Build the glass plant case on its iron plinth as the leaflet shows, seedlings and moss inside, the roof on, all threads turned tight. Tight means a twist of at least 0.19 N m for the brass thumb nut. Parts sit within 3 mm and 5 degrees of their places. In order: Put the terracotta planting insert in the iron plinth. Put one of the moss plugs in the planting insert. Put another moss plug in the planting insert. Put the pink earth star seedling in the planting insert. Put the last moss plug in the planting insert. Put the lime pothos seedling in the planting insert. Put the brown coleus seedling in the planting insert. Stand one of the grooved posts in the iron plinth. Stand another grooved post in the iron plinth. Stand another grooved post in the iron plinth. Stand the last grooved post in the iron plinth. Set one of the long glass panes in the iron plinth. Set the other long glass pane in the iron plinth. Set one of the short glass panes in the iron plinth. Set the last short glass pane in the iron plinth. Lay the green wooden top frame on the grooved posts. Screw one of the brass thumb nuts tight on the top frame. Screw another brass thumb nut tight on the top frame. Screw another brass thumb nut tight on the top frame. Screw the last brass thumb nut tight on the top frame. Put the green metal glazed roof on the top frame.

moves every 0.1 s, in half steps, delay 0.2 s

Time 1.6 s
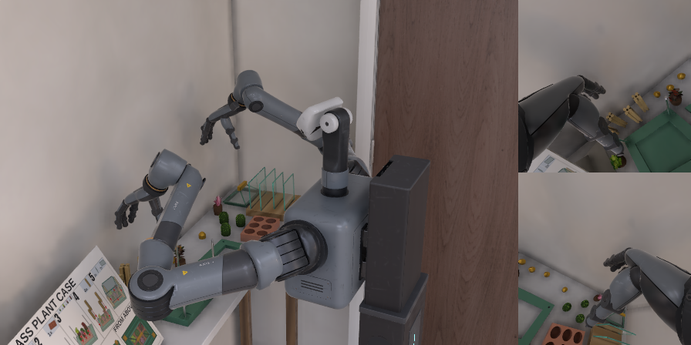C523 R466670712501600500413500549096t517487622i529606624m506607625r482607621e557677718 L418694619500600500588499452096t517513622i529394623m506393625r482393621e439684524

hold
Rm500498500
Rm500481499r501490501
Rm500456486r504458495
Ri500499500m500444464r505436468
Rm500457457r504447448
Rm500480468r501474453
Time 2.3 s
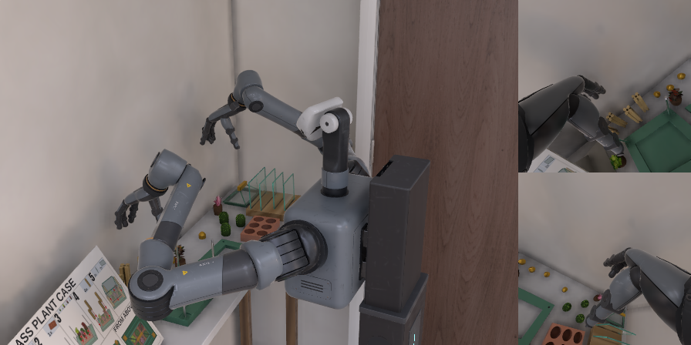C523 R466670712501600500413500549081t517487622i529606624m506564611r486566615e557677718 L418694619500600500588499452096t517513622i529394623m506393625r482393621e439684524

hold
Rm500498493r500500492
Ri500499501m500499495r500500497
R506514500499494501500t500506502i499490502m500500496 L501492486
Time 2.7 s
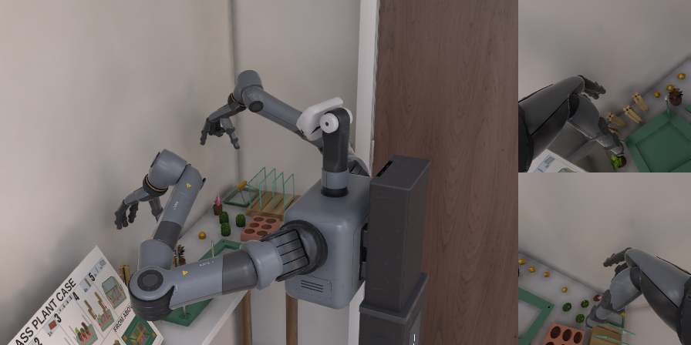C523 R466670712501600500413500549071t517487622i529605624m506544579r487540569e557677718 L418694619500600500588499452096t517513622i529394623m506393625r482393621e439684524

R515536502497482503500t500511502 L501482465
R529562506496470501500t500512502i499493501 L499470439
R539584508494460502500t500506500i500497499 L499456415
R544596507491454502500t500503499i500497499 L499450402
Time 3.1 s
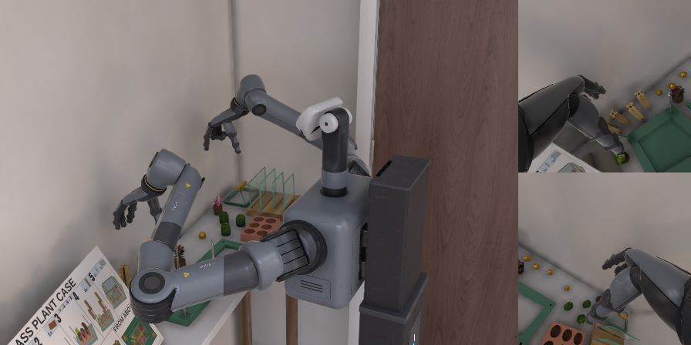C523 R469678712500600498407500537057t517497624i528595626m506544575r487540567e565682718 L418690612500600500588500452096t517513622i529394623m506393625r482393621e441682517

R545602508490450501500t500498500i500501500 L499448397500500500500
R543606510490450501500t500511501i499489501m500500499r500501498 L498448398
R542606511490450498500t500502500i500498500m500499500r500501500 L497450401
R542608511490448498500m500499500 L498456413
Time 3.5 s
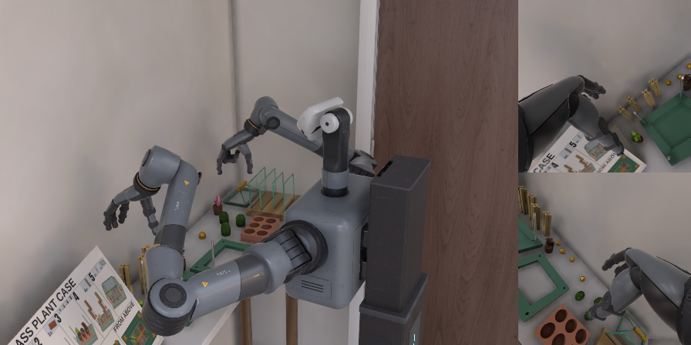C523 R478700714500600491400500501053t517499624i528593625m506544575r487540567e579699713 L418679590500600501588500452096t517513622i529394623m506393625r482393621e453677500

R542606511492448497500t500496499m500500501r500500501 L498468432e527508473
R541604509492450497500i500502500e511544477 L498480459e521496481
R541602509492452497500i500501500 L498492483e512490489
R535588506493460495500 Le501496499
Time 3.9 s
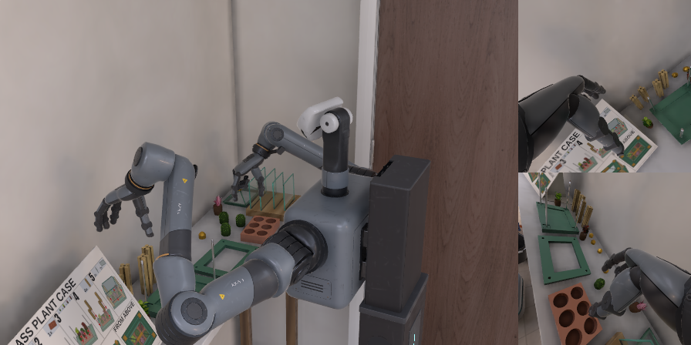C523 R488724715506599485407499463050t517501624i528591625m506544575r487541567e583711707 L418672575500600500588500452096t517513622i529394623m506393625r482393621e460679493

R525564504496470496500 L500500500
R514538504500482497500
R506514500501492499500
R501502499
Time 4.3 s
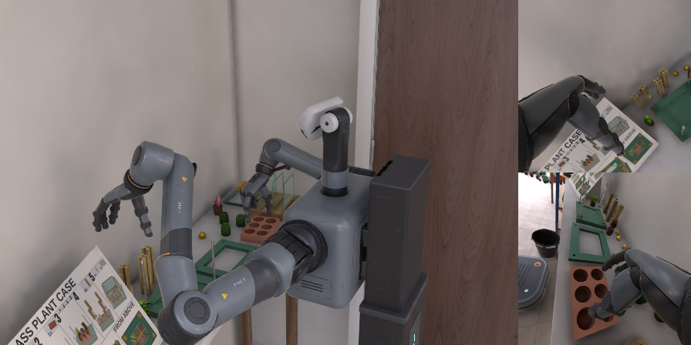C523 R494739717512598483419500442051t517501623i528592625m506544575r487541567e584715705 L418672575500600500588500452096t517513622i529394623m506393625r482393621e460678493

hold
hold
R500506500
R500516497499502499500
R500530497
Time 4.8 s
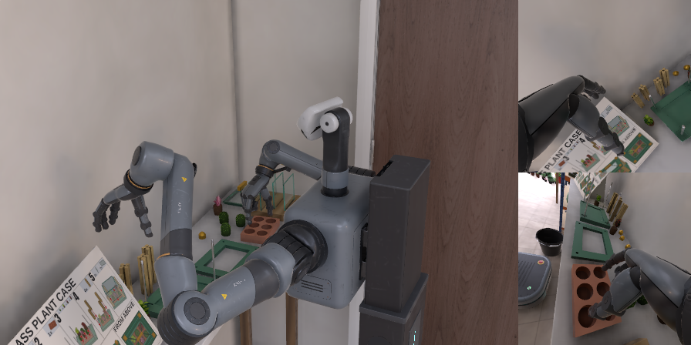C523 R494739717512598484419500441051t517501623i528592625m506544575r487541567e583715705 L418672575500600500588500452096t517513622i529394623m506393625r482393621e460678493

R499540499
R499538499
R500528500
R500514500
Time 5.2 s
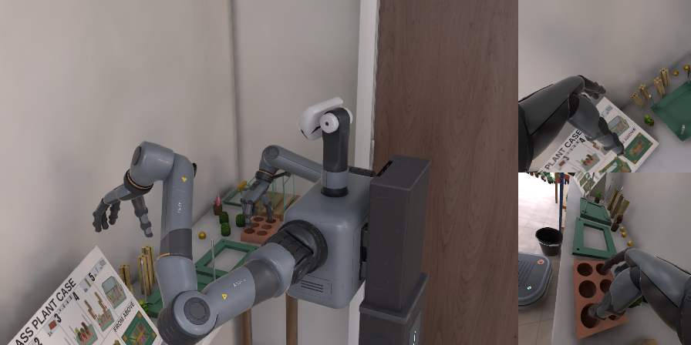C523 R494746716513598483419500442051t517501623i528592625m506544575r487541567e584717703 L418672574500600500588500452096t517513622i529394623m506393625r482393621e460678493

R500506500
hold
hold
Rt500501500i500499500
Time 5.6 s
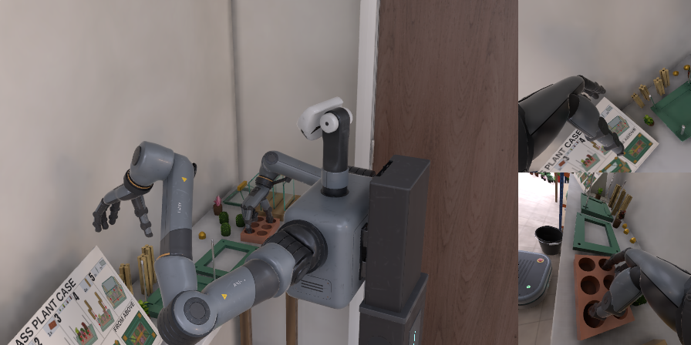C523 R494749716513598483419500442051t517501623i528592625m506544575r487541567e584718703 L418672574500600500588500452096t517513622i529394623m506393625r482393621e460678493

Rt500505500i500495500
hold
Rt500505500i500495500
Rt500505500i500495500
Rt500505500i500495500
Ri500495500
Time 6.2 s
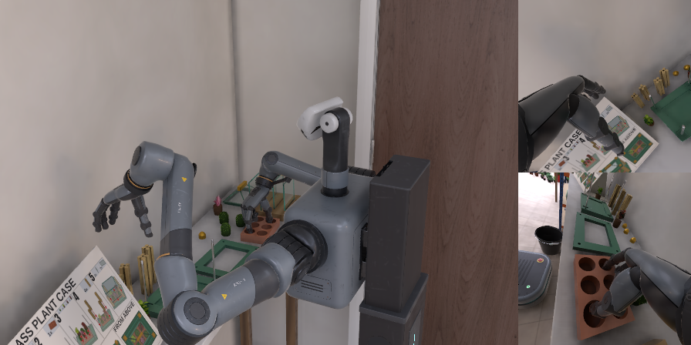C523 R494749716513598483419500442043t517506623i527587625m506544575r487541567e584718703 L418672574500600500588500452096t517513622i529394623m506393625r482393621e460678493

Rt499500500i500499500
Rt500509500i499490499m500500498r500500498
Rt501519499i499481498m500500497r500500497
Rt501525497i498476496
Rm500500497r500500497
R500500500t502525497i498476496m500500497r500500497
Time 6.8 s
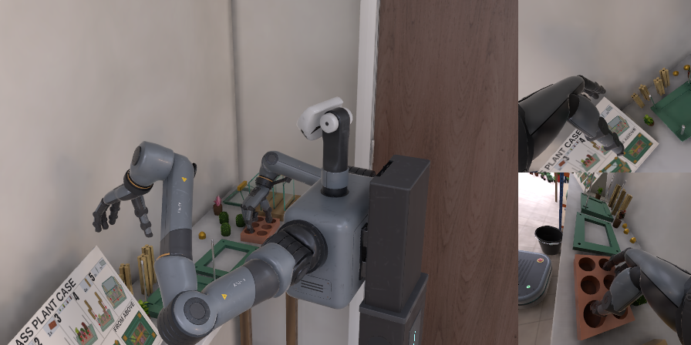C523 R494749716513598483419500442038t517508624i527582625m506544573r487541565e584718703 L418672574500600500588500452096t517513622i529394623m506393625r482393621e460678493

Rm500500497
R500500500500500500500m500500497r500500497
Rm500500497
R500486500
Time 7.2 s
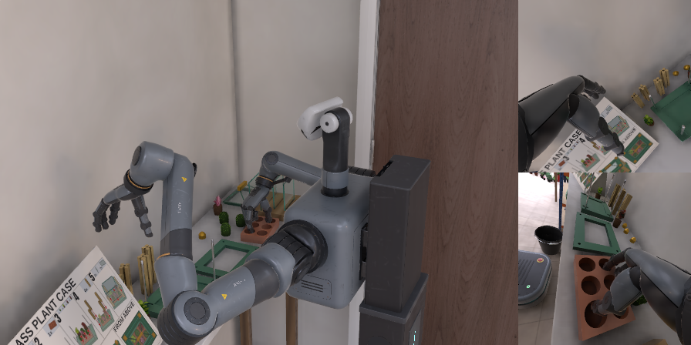C523 R494749716513598483418501442037t516509624i527582625m506544569r487541561e584717703 L418672574500600500588500452096t517513622i529394623m506393625r482393621e460678493

R500466500m500500497r500501497
R495438494
R491412484
R482408465500502500500t506525497m500501498r500501499
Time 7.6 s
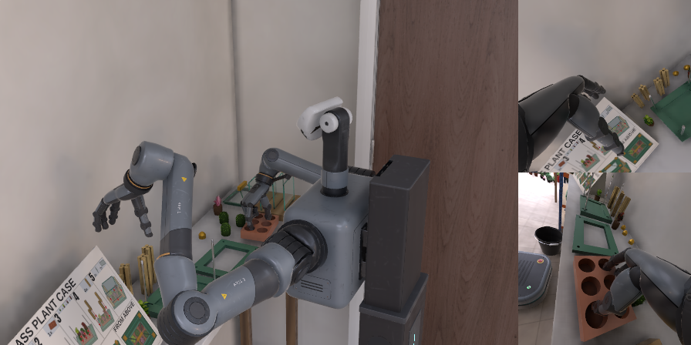C523 R494742716513598483418500442037t514509623i527581625m506544566r487542558e584716704 L418672575500600500588500452096t517513622i529394623m506393625r482393621e460678493

R467418441
R456432424500502500500
R449440412
R446444406500502500500
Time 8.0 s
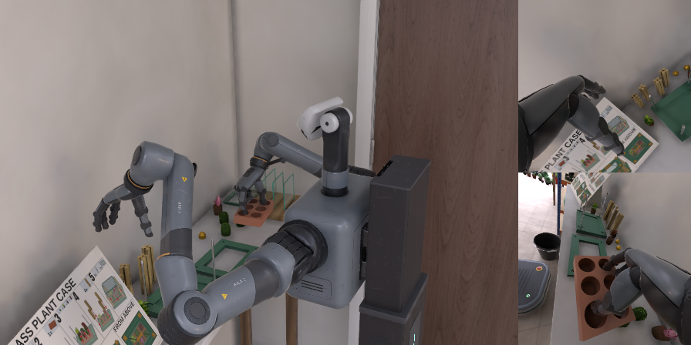C523 R487725704512598483418501443038t516509624i527581625m506545564r486542557e578712708 L418672575500600500588500452096t517513622i529394623m506393625r482393621e460678493

R445444405
R446444406499504501500
R446442406
R446442406499502501500
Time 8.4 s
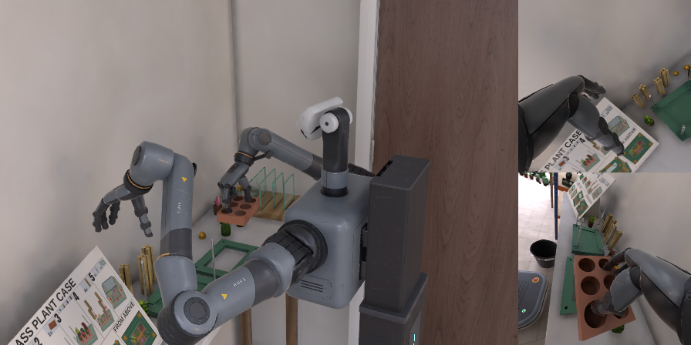C523 R475713684513598484417502445038t516509624i527581625m506545564r486542557e565708711 L418672575500600500588500452096t517513622i529394623m506393625r482393621e460678493

R445444407499504501500
R443450406
R442458402499502501500
R441472400499504501500
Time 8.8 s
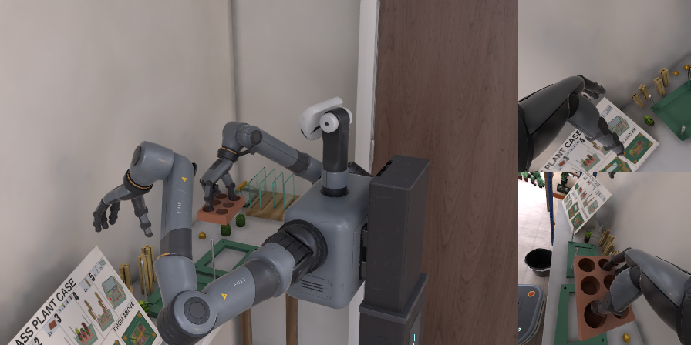C523 R461700661512598483416502446038t516509624i527581625m506545564r486542557e546703712 L418672575500600500588500452096t517513622i529394623m506393625r482393621e460678493

R438484397
R440494396
R440500396499504501500
R443512406
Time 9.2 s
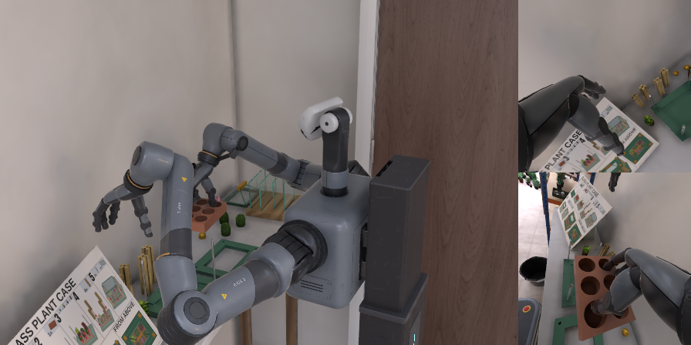C523 R449698641512598483415502448038t516509624i527581625m506545564r486543557e526698706 L418672575500600500588500452096t517513622i529394623m506393625r482393621e460678493

R452530422500502503500
R468556446
R483582472
R493598493
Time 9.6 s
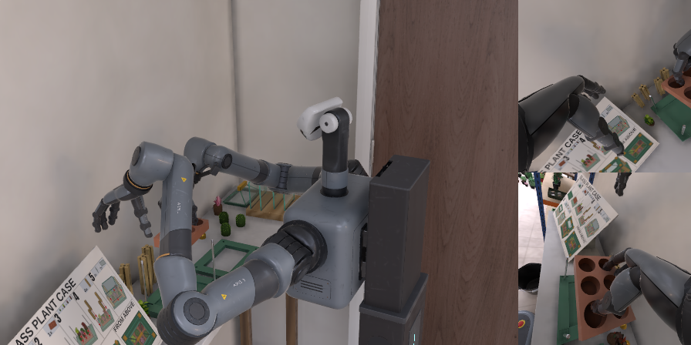C523 R439705624512598483414502449038t516509624i527581625m506545564r486543557e514699698 L417672574500600500588500452096t517513622i529394623m506393625r482393621e460678493

R497606500
R499604501499502501500
R500598500
R501578499
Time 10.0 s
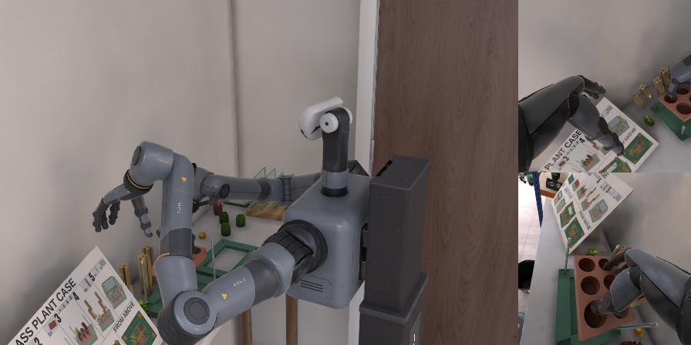C523 R438728623512598483413501450038t516509624i527581625m506545564r486543557e520710697 L418672575500600500588500452096t517513622i529394623m506393625r482393621e460678493

R503554500
R501530501
R500510500
R500500500
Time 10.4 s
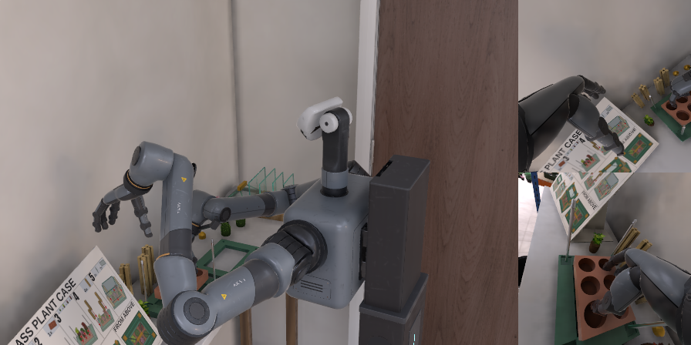C523 R438741623511598483413501450038t516509624i527581625m506545564r486543557e524715696 L418672575500600500588500452096t517513622i529394623m506393625r482393621e460678493

hold
hold
R500498500
R499502499497500500500
R497506497
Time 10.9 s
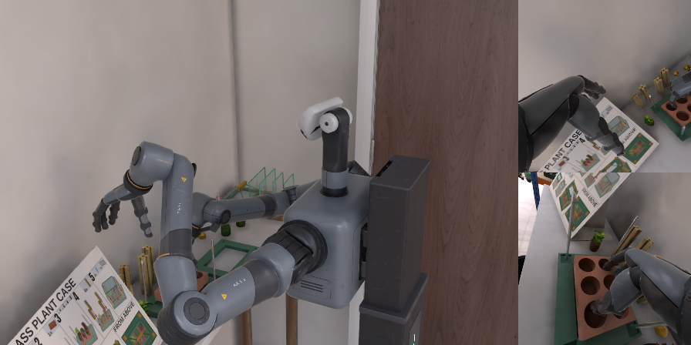C523 R438742623511598482413501450038t516509624i527581625m506545564r486543557e524716696 L418672574500600500588500452096t517513622i529394623m506393625r482393621e460678493

R496506498497498497500
R499506499
R500506500
R500508500
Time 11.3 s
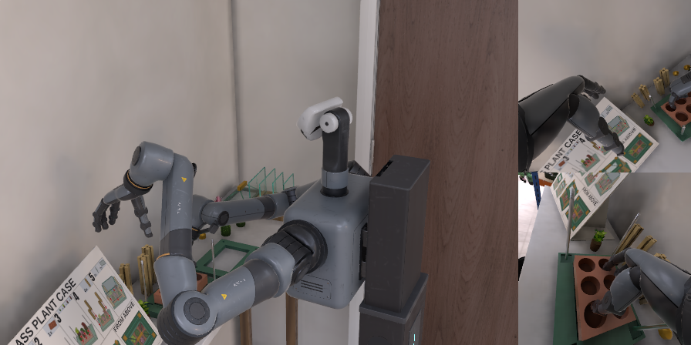C523 R437744622513597481414501449038t516509624i527581625m506545564r486543557e523716695 L417672574500600500588500452096t517513622i529394623m506393625r482393621e460678493

R500506500
R500504500
hold
hold
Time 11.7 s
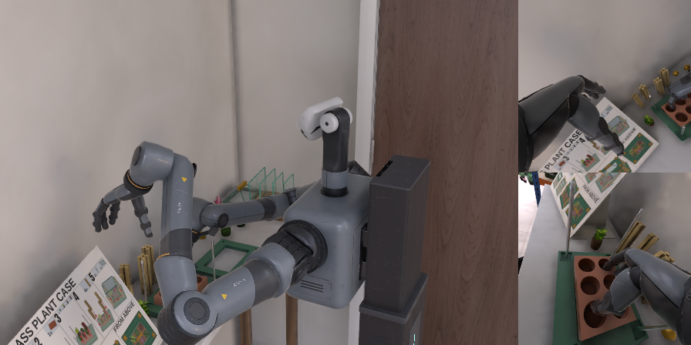C523 R437746622513597481414501449038t516509624i527581625m506545564r486543557e524717695 L418672574500600500588500452096t517513622i529394623m506393625r482393621e460678493

Rt505524497i498478496m500500499
R500500500t502512500i499489499
Rt500499500i500500501m500500501
R500500500i500501500m500500501
Rt500499500i500501500
Rt500499500i500502500
Rt500497500i500503500
R500492500t500494500i500507500m500499504r500499504
R500482500t500495500m500499507r500498506
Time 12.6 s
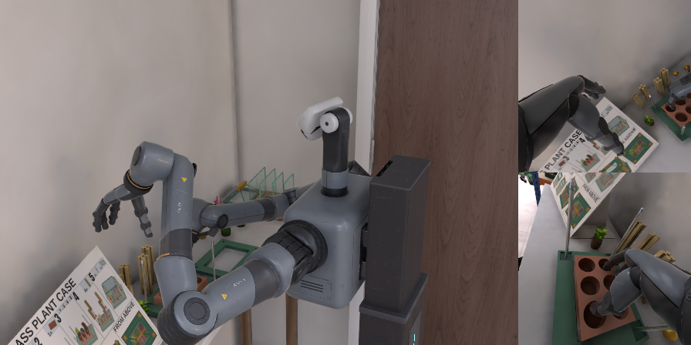C523 R437746622513597481414501449043t516505624i527585625m506545564r486543557e524717695 L418672574500600500588500452096t517513622i529394623m506393625r482393621e460678493

R501470501t500498500i500504500m500499507r500498507
R501462501m500500506r500499505
R500462500m500500504r500500504
R500468500t500501500
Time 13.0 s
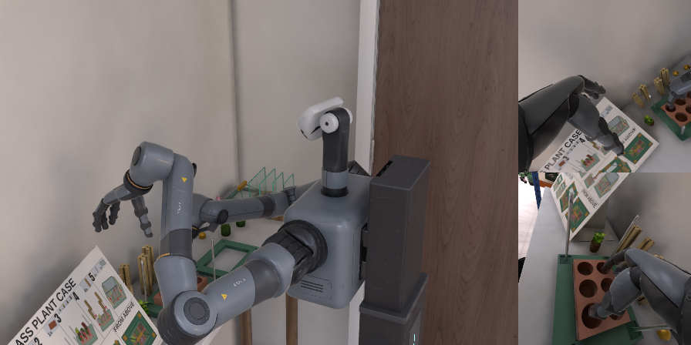C523 R437739622513597481414501449049t516502624i528590625m506544573r487540565e523715695 L418672574500600500588500452096t517513622i529394623m506393625r482393621e460678493

R500480500
Rm500500501
hold
hold
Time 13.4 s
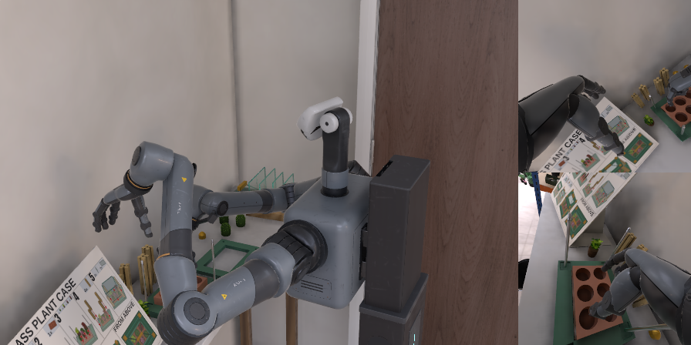C523 R437735622513597481414501449049t516502624i528590625m506544575r487541566e521713696 L418672574500600500588500452096t517513622i529394623m506393625r482393621e460678493

Rm500500501
Rt500496500i500504500m500501511
Rt500491499i501510499m500515534
Rt500487499i501514499m500538546
Rt501488498i501509499m500558537
Ri501506499m500545517
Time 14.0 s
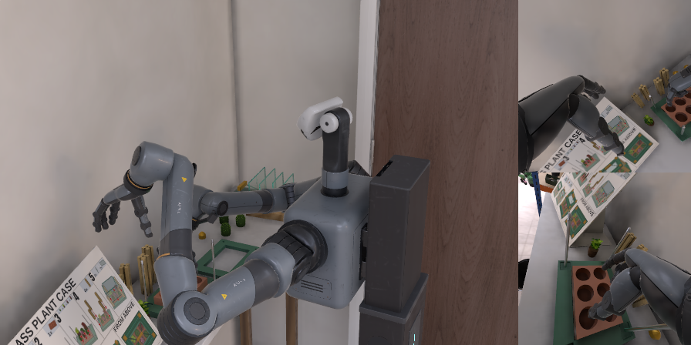C523 R437735622513597481414501449067t516495623i528600625m506555608r487541566e521713696 L418672574500600500588500452096t517513622i529394623m506393625r482393621e460678493

Ri500503499m500527502
Rt500499500m500513499
hold
Rm500504500
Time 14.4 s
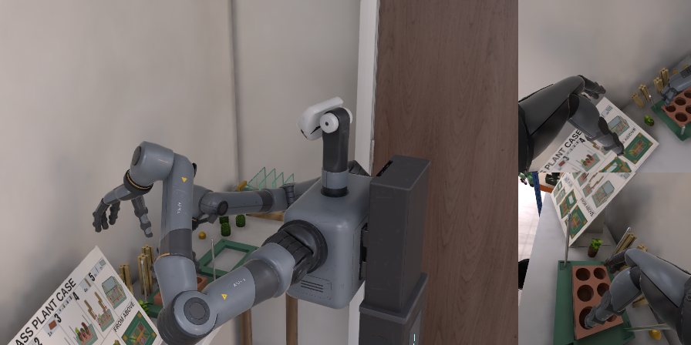C523 R437735622513597481414501449096t517487622i529604624m506605624r487541566e521713696 L418672574500600500588500452096t517513622i529394623m506393625r482393621e460678493

R501496501t500503501i500498500m500496500
R501476504t500508502i499493500m500489500
R502452511501500501500t500511502i499490500m500488500
R507426523t500510501i499491499m500488500
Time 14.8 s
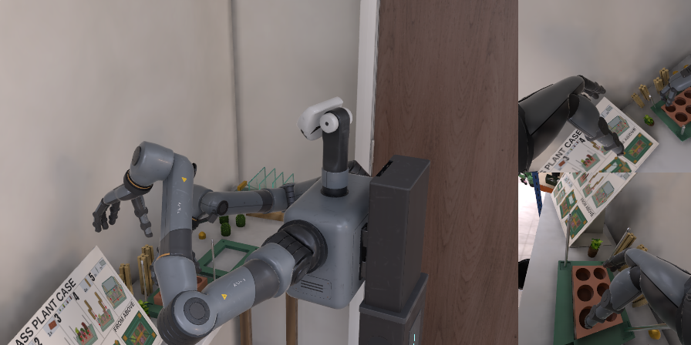C523 R437733623513597481414501449095t517490623i528600626m506602624r487541566e521712696 L418672574500600500588500452096t517513622i529394623m506393625r482393621e460678493

R513412536501500501500t500511500i499491499m500488500
R518410553504500502500t500510500i499489500m500488500
R522416566504500502500t499510500i499488500m500488500
R525430579505498503500t499511500i499489500m500489500
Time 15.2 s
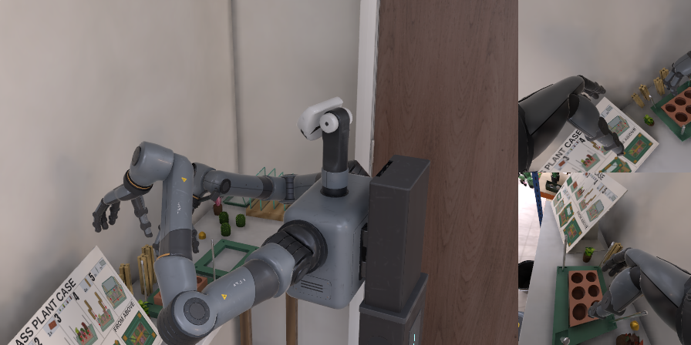C523 R440715631511598483414501450067t517503624i527587625m506587624r487541566e521705701 L418672574500600500588500452096t517513622i529394623m506393625r482393621e460678493

R527448591505498503500t500510500i500495500m500495500
R530476597505500503500t500499500i500499500m500499500
R530504599505500503500t501504500i500496500m500497500
R531530601507500502500t500500499i500498500m500498500
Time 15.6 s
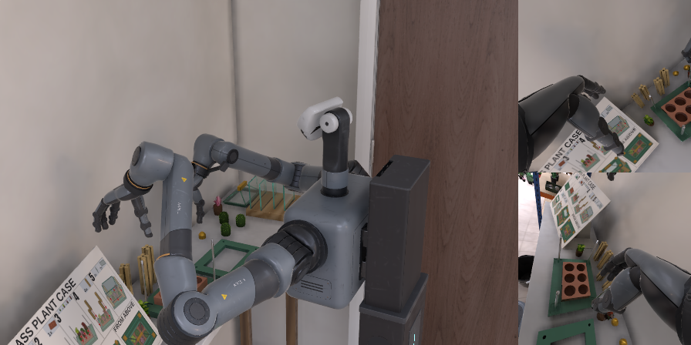C523 R446704649508599486414500449048t517514624i526578625m506578624r487541566e531700708 L418672574500600500588500452096t517513622i529394623m506393625r482393621e460678493

R531544601507500502500t500504500i500499500
R530550597505498503500t500503500i500499500m500498500
R530552597505498503500t500511499i500495499m500495499r500500498
R530552597507500502500t500502500i500499500m500499500r500500501
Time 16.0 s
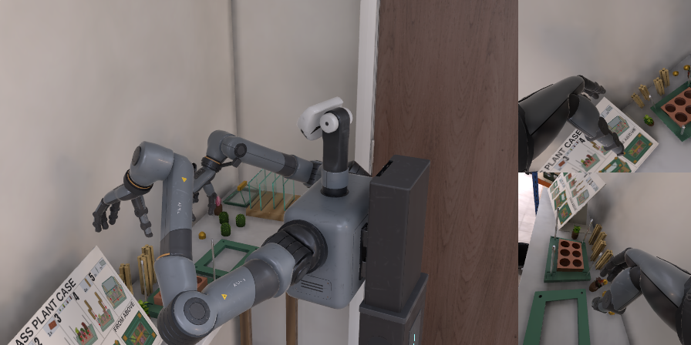C523 R453712672505599490414499449044t517515624i526576625m506576624r487541566e548702713 L418672574500600500588500452096t517513622i529394623m506393625r482393621e460678493

R530550597508500503500i500502500m500502500r500500501
R530550597507500505500
R530552597505500503500
R530550594505500503500
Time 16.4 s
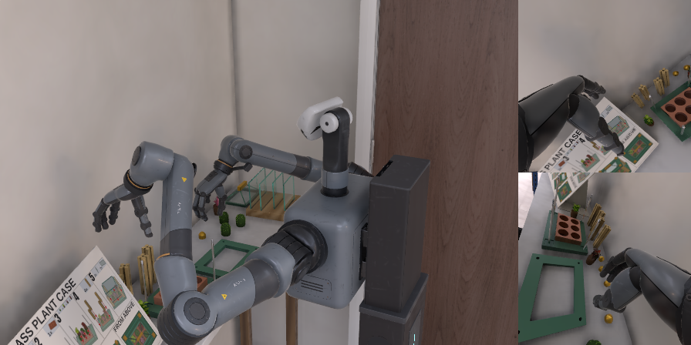C523 R459724693502600495414499448041t517518624i526575625m506575624r487541567e562704713 L418672574500600500588500452096t517513622i529394623m506393625r482393621e460678493

R526548587505500503500
R520540568504500502500
R514528546504500502500
R507514523
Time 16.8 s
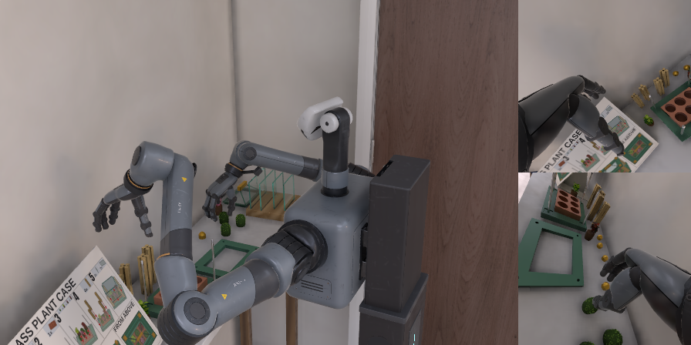C523 R465734712500600498415499448042t517518624i526576625m506576624r487541567e570705712 L418672575500600500588500452096t517513622i529394623m506393625r482393621e460678493

hold
hold
hold
hold
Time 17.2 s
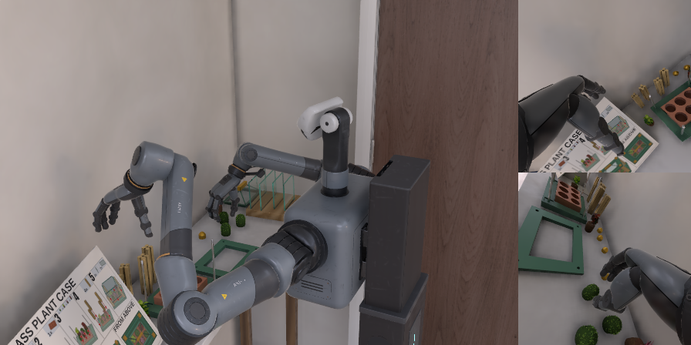C523 R466736715499600500415499448042t517518624i526576625m506576624r487541567e571705712 L418672574500600500588500452096t517513622i529394623m506393625r482393621e460678493

R500510500501500499500
R501522499
R500534497500500497500
R500540497
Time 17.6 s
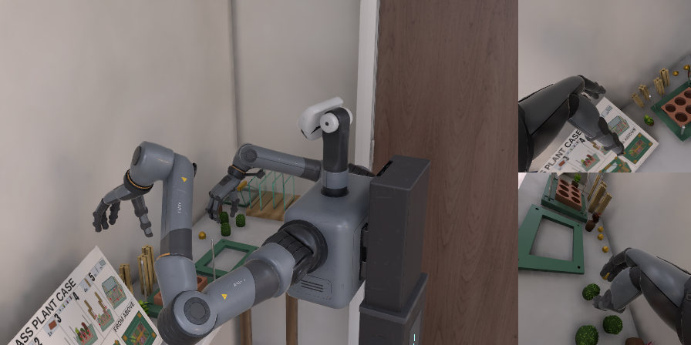C523 R466739715500600500415500448042t517518624i526576625m506576624r487541567e571706712 L418672574500600500588500452096t517513622i529394623m506393625r482393621e460678493

R500536500
R500524500
R500512500
hold
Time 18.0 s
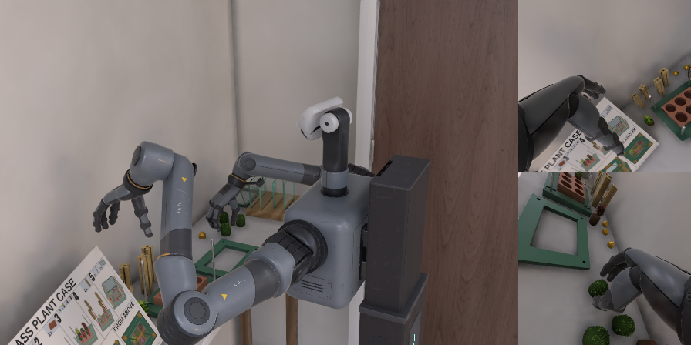C523 R466746715501600500415501448042t517518624i526576625m506576624r487541567e571708711 L418672575500600500588500452096t517513622i529394623m506393625r482393621e460678493

hold
hold
Rt500506500i500495500m500495500
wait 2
Rt500505500i500495500m500495500
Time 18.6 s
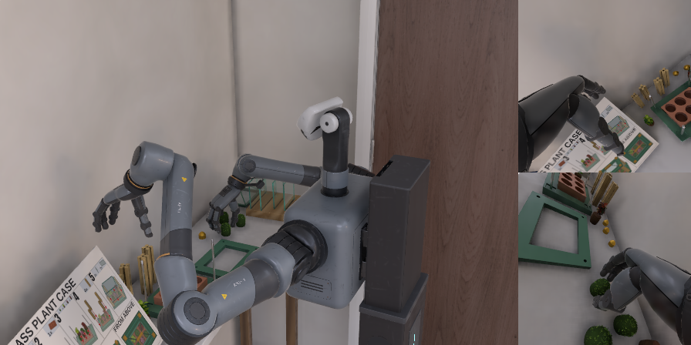C523 R466746715501600500415501448038t517520624i526574625m506574624r487541567e571709711 L418672574500600500588500452096t517513622i529394623m506393625r482393621e460678493

Rt500504500i500495500
Rt500504500m500496500
Rt500499500i500501500m500495500
Ri500501500
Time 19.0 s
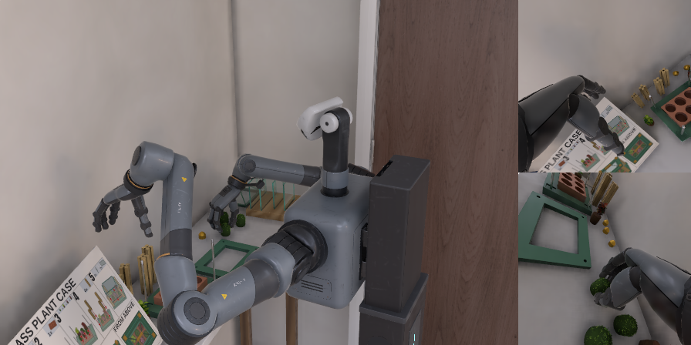C523 R466746715501600500415501448028t517525624i526569625m506568624r487541567e571709711 L418672574500600500588500452096t517513622i529394623m506393625r482393621e460678493

Rt500503499i500498500m500500499
Rt500509498i500495499m500500499r500500498
Rt500508498i500496499r500500497
Rt501506499
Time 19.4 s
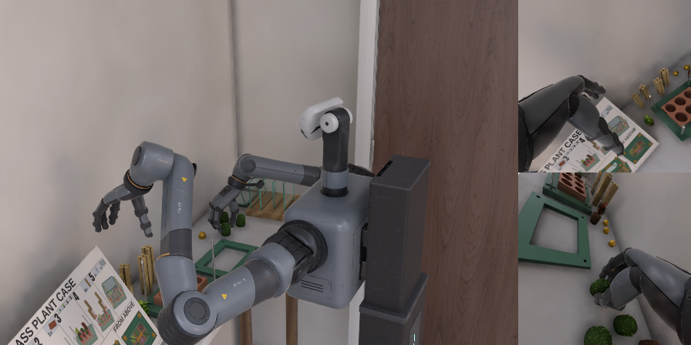C523 R466746715501600500415501448028t517524624i526569625m506567624r487541567e571709711 L418672574500600500588500452096t517513622i529394623m506393625r482393621e460678493

Rr500500497
Rt501506499i500496499m500498499r500500497
hold
Rr500500497
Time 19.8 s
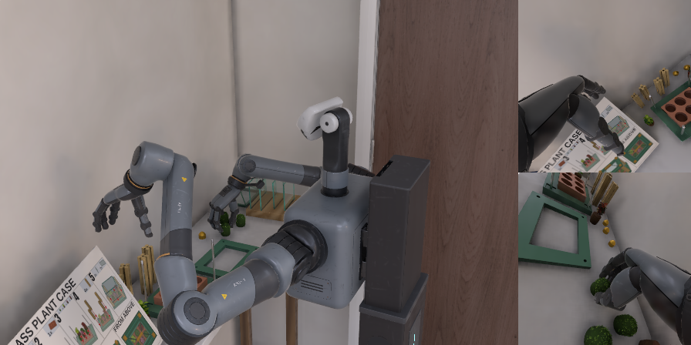C523 R466746715501600500415501448027t517525623i526569625m506567624r487541563e571709711 L418672574500600500588500452096t517513622i529394623m506393625r482393621e460678493

Rm500498500r500501498
R500492497t501507499r500501498
R499478490500498500500r500501498
R495464473500496500500
